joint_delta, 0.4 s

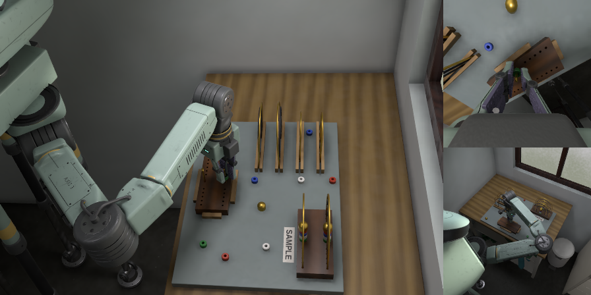R joints 37 96 -80 124 -80 94 -74, 578 170 76, 0 0 -100, -31 -95 0, 14. Torso joints 553. Base. Camera 1046 -574 1126, -36 57 -74, 90 43 -10

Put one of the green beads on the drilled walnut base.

R501494488504488493500495
